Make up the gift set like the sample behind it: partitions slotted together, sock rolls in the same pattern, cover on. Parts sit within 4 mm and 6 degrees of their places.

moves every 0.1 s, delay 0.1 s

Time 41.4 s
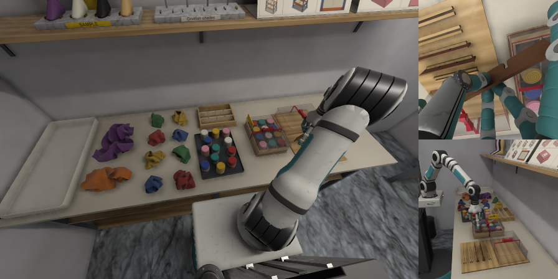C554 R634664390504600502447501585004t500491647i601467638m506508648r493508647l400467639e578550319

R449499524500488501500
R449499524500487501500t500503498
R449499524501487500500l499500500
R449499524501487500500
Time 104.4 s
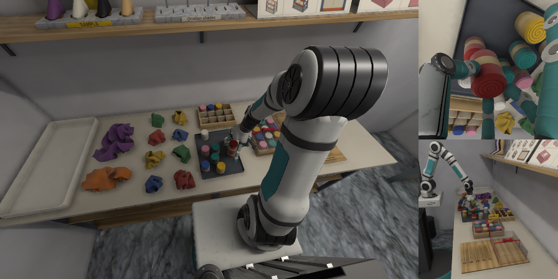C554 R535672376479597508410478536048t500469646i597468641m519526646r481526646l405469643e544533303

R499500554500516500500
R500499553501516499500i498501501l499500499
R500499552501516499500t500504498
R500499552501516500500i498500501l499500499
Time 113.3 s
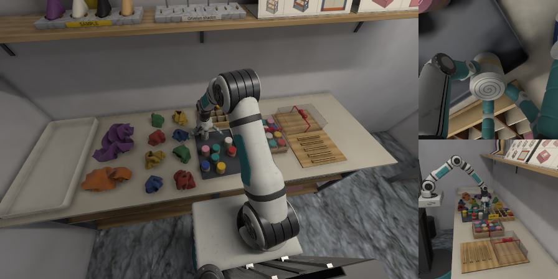C554 R494695411498599510484490598046t500470646i607465634m518525646r482525646l394466635e519560336

R502456499i494502504l506502504
R506455508i494502504l503501502
R513463522i494502504
R521477534i493502504
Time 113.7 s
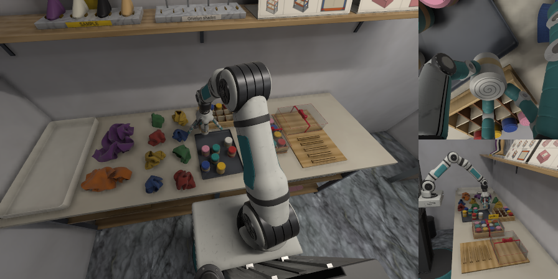C554 R495676414498599510484489598046t500470646i599468640m518525646r482525646l404469642e523552331

R525490541i493502504
R527498544
R527500545i495502502
R527499544
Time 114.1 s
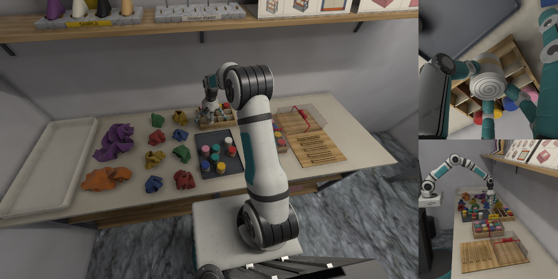C554 R504673429498600510484490598046t500470646i592470644m518525646r482525646l404469642e526558337

R527499544
R526500543
R525500542
R522502536
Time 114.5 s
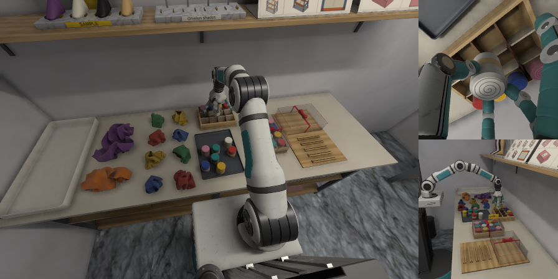C554 R514673448498600509484490598046t500470646i589471645m518525646r482525646l404469642e530573348

R516509525
R508512513
R504507505
hold
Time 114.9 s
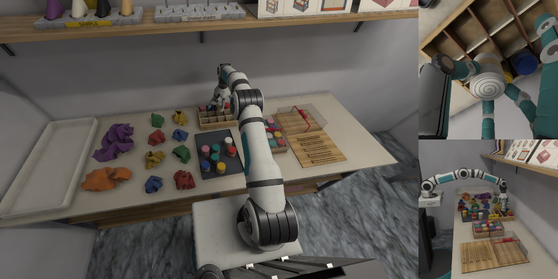C554 R521677459498600509484490598046t500470646i589471645m518525646r482525646l404469642e533588355

hold
hold
R500509498
R500520498
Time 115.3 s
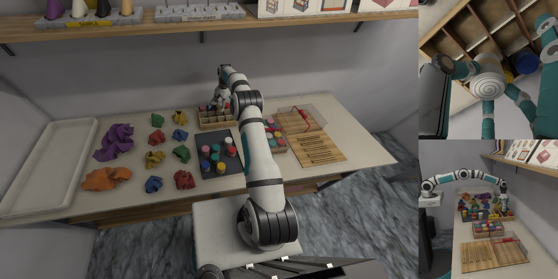C554 R521677460498599510484490598046t500470646i589471645m518525646r482525646l404469642e533589355

R500529498
R500531499501500500500
R500529499
R501522499t500508497m495494497r504495498l497499498
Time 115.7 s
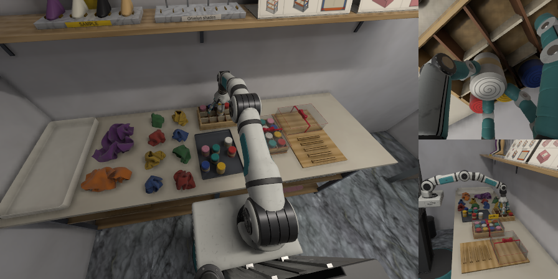C554 R521688460498599510484490598046t500470646i589471645m518525646r482525646l404469642e533594356

R501512499t500503499m498498499r501498499l499500499
R501505498t500499500m501500500r500501500l499500500
R501500499m501500500
Rt500499500m501501500r500501500
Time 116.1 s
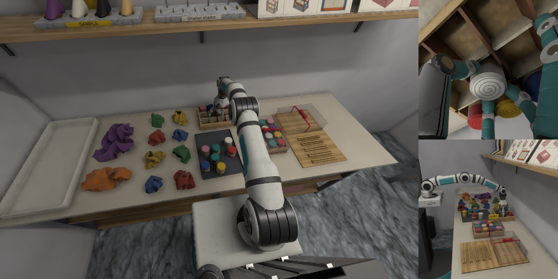C554 R521695460498599511484489598047t500469646i589471645m519526647r481526646l405469643e533598357

Rr499501500
Rt500497500i503499499m502503500r498502500l498499499
Rt500496500m502503500r498503500
R501494498i507498496r498502500l495498497
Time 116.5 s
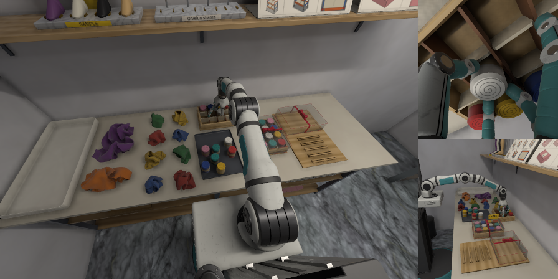C554 R521695460498599511484489598051t500467646i589471645m520527647r480528646l403469642e533598357

R501481498i513496492l492497494
R500472493t500499500i515495490l491497493
R498473480500501500500i514495490l494498495
R497479467500502500500i510497493l496499496
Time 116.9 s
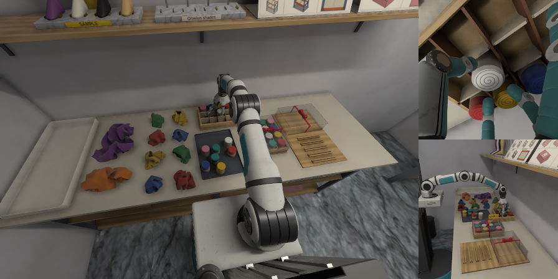C554 R521689459498599511484489598057t500464646i602467638m522529647r479530646l396466637e533592356

R496487457500504500500i506498495l495498495
R494495450499504500500i503499497l494498495
R493500446499504500500
R494501445499505500500
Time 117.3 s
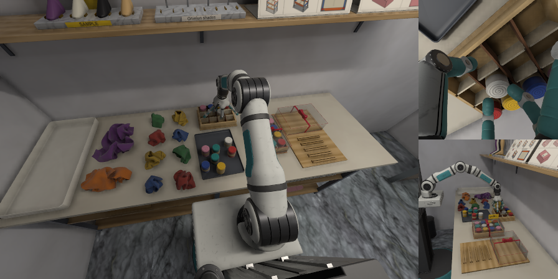C554 R519683442499599511488489599057t500463646i611464630m522530647r478530646l390464631e532571347

R495501444499505500500
R494501444499505500500
R494501444499505500500
R494500444499504500500
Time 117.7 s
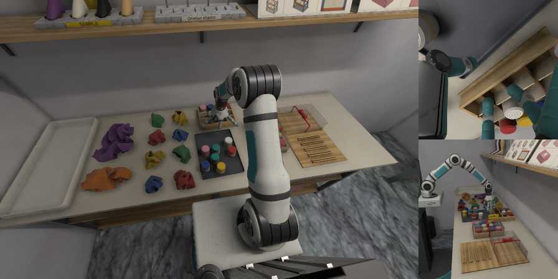C554 R516684419500599511495489599057t500463646i612464629m522530647r478530646l388463629e531556335

R494500444500504500500
R495501444500505500500
R495501444499505500500
R494500445499504501500
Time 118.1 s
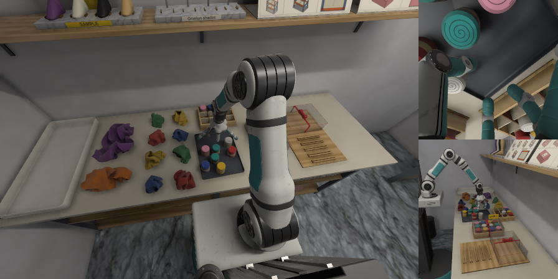C554 R513684396501599512502488599057t500463646i612464629m522530647r478530646l388463630e529545323

R494500446499504501500
R495501446499505500500
R496506457500504500500
R498512472500502500500
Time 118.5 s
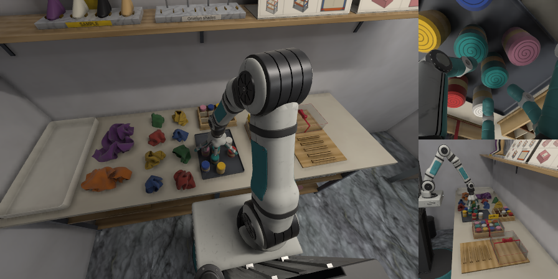C554 R511685373501599511509489599057t500463646i612464629m522530647r478530646l388463630e529538312

R499510487
hold
R501500499
hold
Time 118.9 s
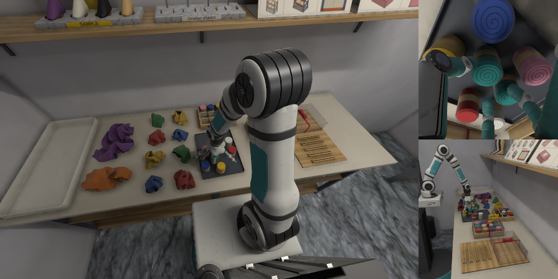C554 R510689365501599511511489599057t500463646i612464629m522530647r478530646l388463630e527538311

hold
hold
R501506499
R501513499t500501500m499498500r501499500
R501516500t500505500m497496500r503496500
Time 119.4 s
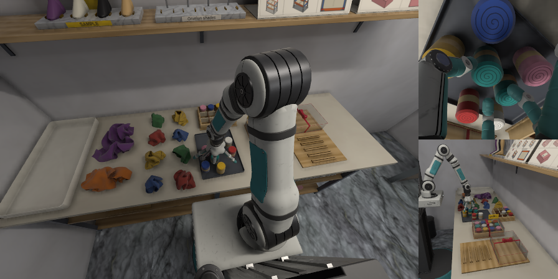C554 R510690365501599511511489599057t500463646i612464629m522530647r478530646l388463630e527538312

R501514500m497496500
R502508499t500505500m497496500r503496500
R502502499t500505500m497496500r503496500
Rt500502499m498498499r501499499
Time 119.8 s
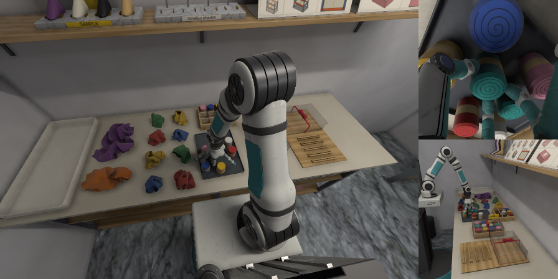C554 R510696365501599511511489599048t500468646i612464629m519526647r481526647l388463630e525542317

Rt500505497i498501502m496495497r503496498l502501502
R501497499t500510495i495501504m494492495r505493496l505502505
R501485499i494502505l507503506
R501470500i494502505r506493497l507502506
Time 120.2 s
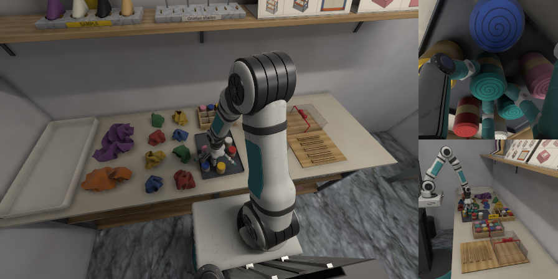C554 R510695365501599511511489599046t500469646i610464631m518525646r482525646l389464631e525541317

R502456501i494502505l506502505
R503451505i494502504l506502505
R507460522499499500500i494502504m495493497
R512475540499497500500i494502504
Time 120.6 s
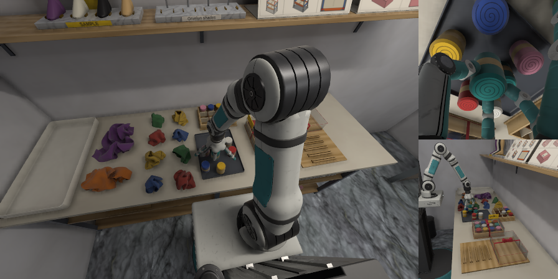C554 R510679366501599511511489599045t500469646i603467637m518525646r482525646l397467638e530534304

R515489551499496500500i494502504
R516497554500495500500t500510496i494502504
R516500555501495500500i494502504
R516499554501495500500i494502503
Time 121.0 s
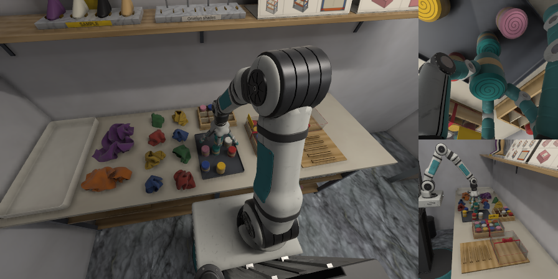C554 R515673386500600510505490599045t500469646i596469641m518525646r482525646l400468640e533537311

R516499554501496500500
R516499554501496500500i497501502
R517500554501496500500
R517499554501495500500
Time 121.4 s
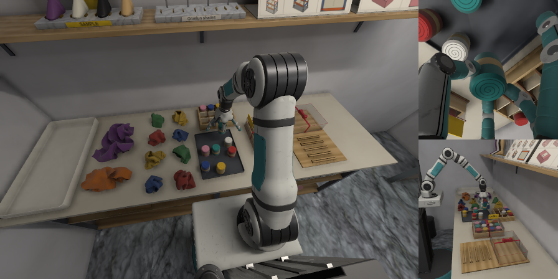C554 R521673409500600510499490599045t500469646i590471645m518525646r482525646l400468640e534546325

R516499554501495500500
R515499554501496500500
R516499554501496500500
R516499553501496500500
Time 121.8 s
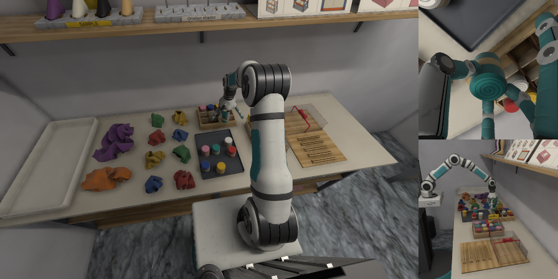C554 R528673433499600510492490599045t500469646i590471645m518525646r482525646l400468640e537559339

R514499548501496500500
R512499543501496500500
R511501537501497500500
R509508527501498500500
